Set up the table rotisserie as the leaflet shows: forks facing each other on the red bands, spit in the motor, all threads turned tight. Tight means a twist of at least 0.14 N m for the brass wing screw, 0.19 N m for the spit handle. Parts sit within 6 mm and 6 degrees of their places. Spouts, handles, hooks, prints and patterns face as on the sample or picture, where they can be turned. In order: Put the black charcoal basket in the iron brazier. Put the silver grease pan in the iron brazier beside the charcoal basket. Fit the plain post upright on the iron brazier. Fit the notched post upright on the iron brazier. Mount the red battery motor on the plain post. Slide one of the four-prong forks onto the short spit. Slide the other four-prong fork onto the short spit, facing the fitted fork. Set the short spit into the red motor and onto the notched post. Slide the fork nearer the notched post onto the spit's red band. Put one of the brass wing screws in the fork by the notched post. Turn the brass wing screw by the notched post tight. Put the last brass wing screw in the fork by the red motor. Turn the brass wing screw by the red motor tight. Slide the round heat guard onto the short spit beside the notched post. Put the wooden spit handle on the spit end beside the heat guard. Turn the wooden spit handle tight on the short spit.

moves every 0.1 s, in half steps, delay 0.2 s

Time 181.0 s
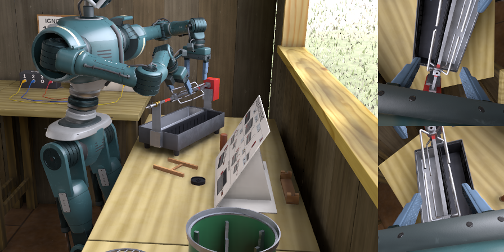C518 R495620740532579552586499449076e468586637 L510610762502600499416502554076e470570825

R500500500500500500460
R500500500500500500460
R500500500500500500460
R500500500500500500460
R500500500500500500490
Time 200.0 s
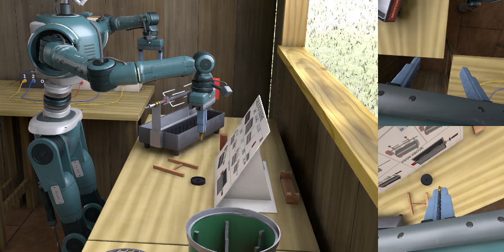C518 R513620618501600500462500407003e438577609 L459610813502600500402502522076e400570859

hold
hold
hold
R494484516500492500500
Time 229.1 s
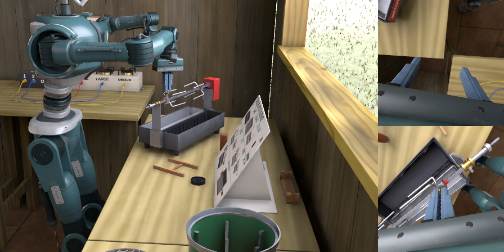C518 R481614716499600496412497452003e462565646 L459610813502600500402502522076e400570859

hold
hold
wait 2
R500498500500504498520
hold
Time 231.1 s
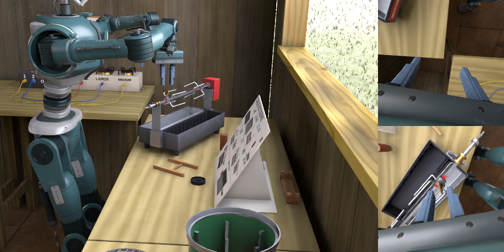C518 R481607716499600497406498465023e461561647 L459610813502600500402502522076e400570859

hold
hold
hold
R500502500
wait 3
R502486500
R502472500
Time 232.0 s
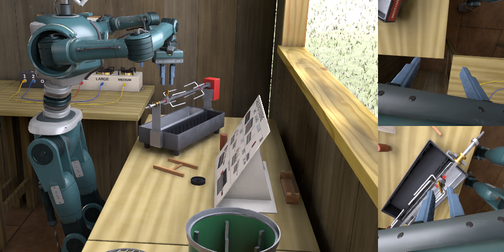C518 R481607716499600497406498465023e461561647 L459610813502600500402502522076e400570859

R500454500e498468508
R498444500e492448504
R500448500e492450506
R500462500
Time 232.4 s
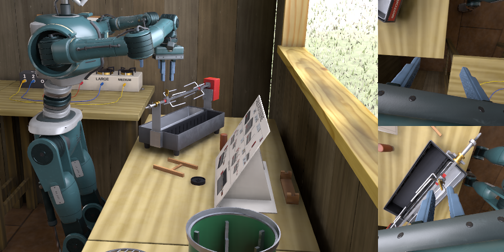C518 R481602716499600496406497465023e461558647 L459610813502600500402502522076e400570859

R500480500
hold
hold
hold
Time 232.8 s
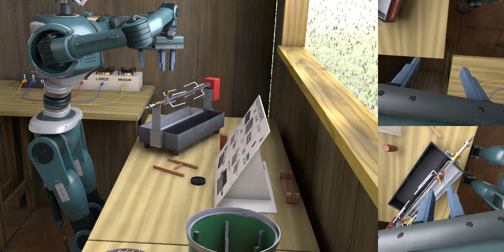C518 R481593717499600497406498465023e460551648 L459610813502600500402502522076e400570859

B502499504
B509496516
B518491534
B526487550
B532485562
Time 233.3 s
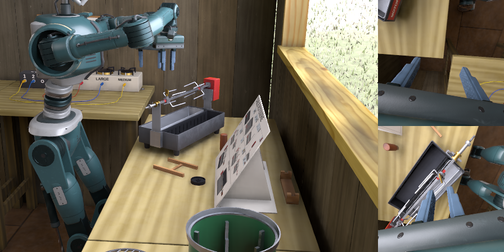C518 R482593718499600497407498463023e462551648 L458610813502600500402502520076e399570859

B536484567
B536484567
B533485562
B527488551
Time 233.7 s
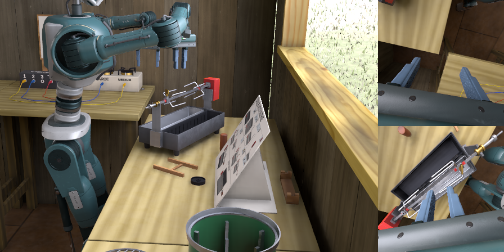C518 R494593729499600496415498448023e487551658 L455610819502600500400502503076e388570854

B519491536
B509496518
hold
hold
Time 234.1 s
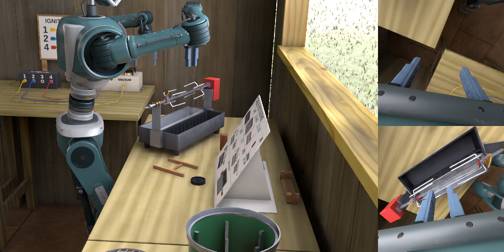C518 R504593741500600496423497436023e507551670 L452610824502600500401502489076e380570849

hold
hold
hold
hold
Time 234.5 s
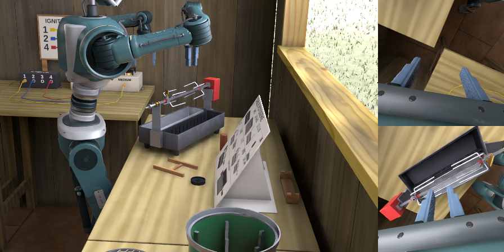C518 R504593742500600496424498435023e508551670 L451610825502600500401502487076e380570849

R502508480500494500496
R505516456500486500500
R510526428500476500500
R510532408500470502500
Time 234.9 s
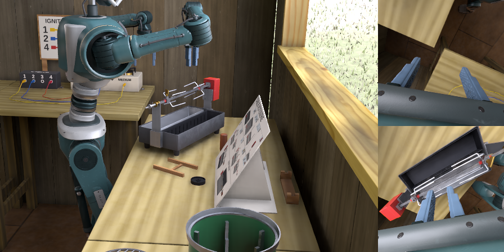C518 R505594741500600496425498434023e508551669 L451610825502600500401502487076e380570849

R512536400500468502500
R512536400500468500500
R512536400500466500500
R512536398498466500500
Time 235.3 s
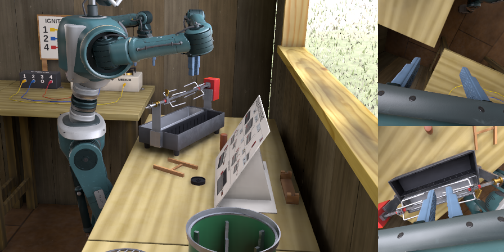C518 R507600723500600497440498420019e509556651 L451610825502600500401502487076e380570848

R512536398498468502500
R510536400500468502500
R512534400500468500500
R512534400500468500500
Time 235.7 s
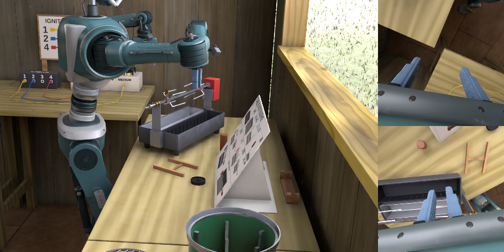C518 R510608702501600497461497408019e503563630 L451610825502600500401502487076e380570848

R512536400500466500500
R512536400500466500500
R512536400500468500500
R512534400498468500500
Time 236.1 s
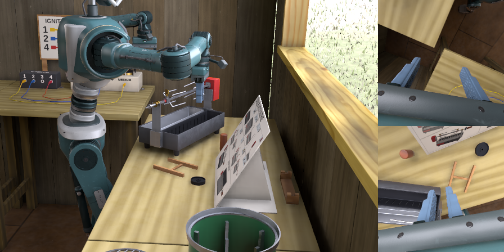C518 R512615681501600498484498401019e490568611 L451610825502600500401502487076e380570848

R512534402500466500500
R512536400500466502500
R512536400500468500500
R512536400500466500500
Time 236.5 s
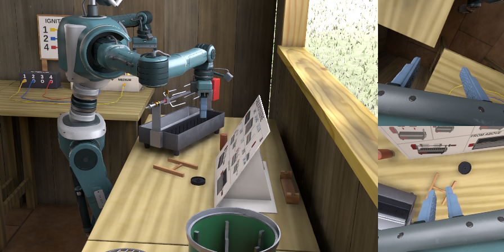C518 R515623660501600499508498400019e474570598 L451610825502600500401502487076e380570848

R512536400500466500500
R512534400500466500500
R512534400500468500500
R512536400500468500500
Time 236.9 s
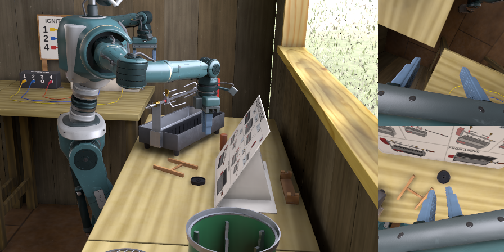C518 R517630641501600499529499404019e460570591 L451610825502600500401502487076e380570848

R512536400500466500500e472502493 Le498500500
R512534400500466500500
R512534400500466500500
R510536400500466500500
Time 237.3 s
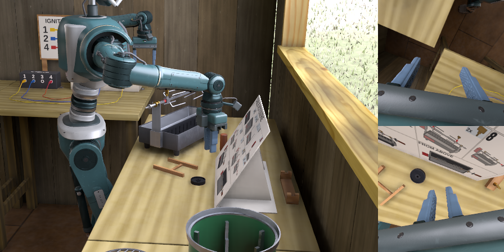C518 R520639617501600500553500415019e452569589 L451610825502600500401502487076e380570848

R512536400500466500500
R512534400500466500500
R512536402500466500500
R512534404498468500500
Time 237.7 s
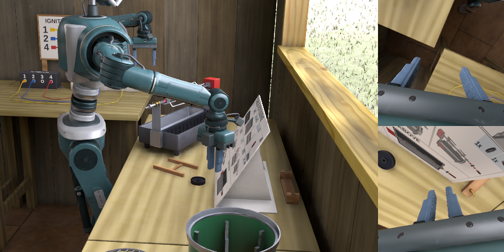C518 R523646596501600501572500430019e451569588 L451610825502600500401502487076e380570848

R510528420498474500500
R507518444500480500500
R503510470
hold
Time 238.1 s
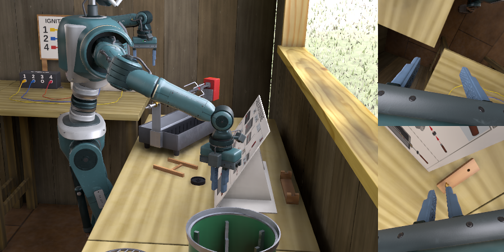C518 R525652578501600501584500446019e457571590 L451610825502600500401502487076e380570848

hold
hold
hold
R500514500500498500500
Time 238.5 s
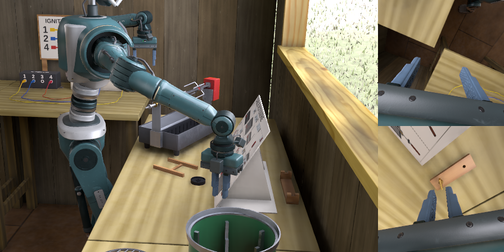C518 R526654573501600501588500452019e458571591 L451610825502600500401502487076e380570848

R500528500
R498540500500498500500
R498544500
R500544500
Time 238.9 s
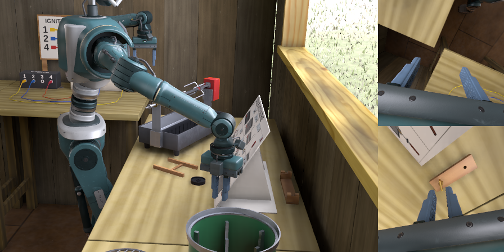C518 R526657573501600501588500452019e460572591 L451610825502600500401502487076e380570848

R500536500
R500522500
hold
hold
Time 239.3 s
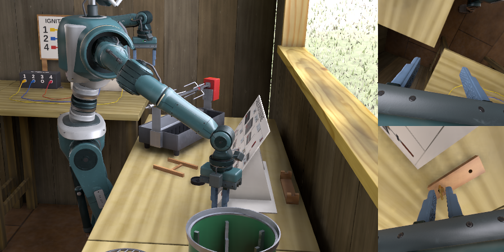C518 R526666573501600501588500453019e463574592 L451610825502600500401502487076e380570848

hold
hold
R500500500500500500480
hold
hold
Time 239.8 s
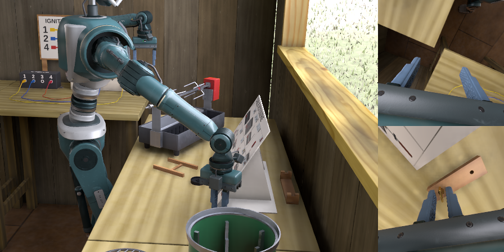C518 R526667573501600501588500453019e464574593 L451610825502600500401502487076e380570848

hold
hold
hold
hold
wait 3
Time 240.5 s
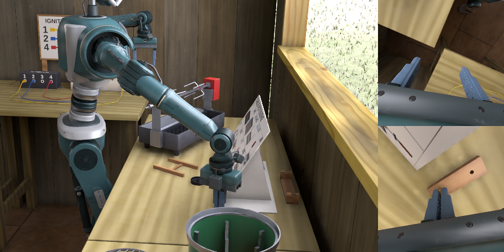C518 R526667573501600501588500453003e464574593 L451610825502600500401502487076e380570848

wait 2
R500482500
R498462504500498500500
R498436520500492500500
R497418536500484500500
R497408550500478500500
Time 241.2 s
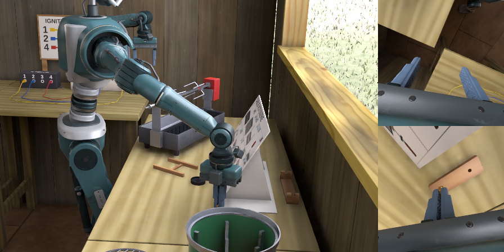C518 R525662573501600501589500454003e462573592 L451610825502600500401502487076e380570848

R497408560500474500500e458494489 Le498500500
R498410564500472500500
R498410564500472500500
R497412562500472502500
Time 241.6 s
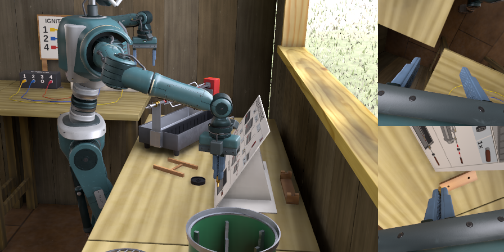C518 R525645583501600500594499467003e452569589 L451610825502600500401502487076e380570848

R497412562502472502500
R496410564502472500500
R496412566502472500500
R496420574500472500500
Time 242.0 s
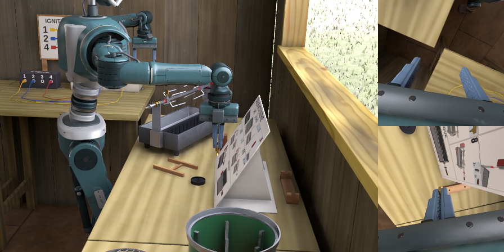C518 R524626596501600500599499487003e449569588 L451610825502600500401502487076e380570848

R498428582500470500500
R496444592500470500500
R496460600500470502500
R493478606500470502500
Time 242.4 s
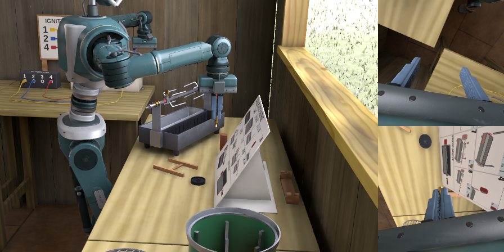C518 R523606614502600500599498511003e452569589 L451610825502600500401502487076e380570848

R495492610502470500500
R495500610502472500500
R493500610502472500500
R493500610500472500500e563490534 Le500500502
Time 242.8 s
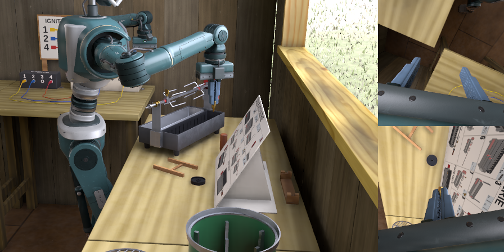C518 R521602636502600500594498533003e462568592 L451610825502600500401502487076e380570848

R495500610500472500500
R495500610500472500500
R493502610502472500500
R493500610502472500500
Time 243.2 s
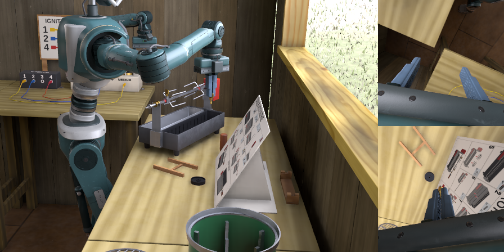C518 R520602657502600500587499549003e476567599 L451610825502600500401502487076e380570848

R493500610502472500500
R495500610500470500500
R495500610500472500500e562490582
R493500612500472500500e556488585
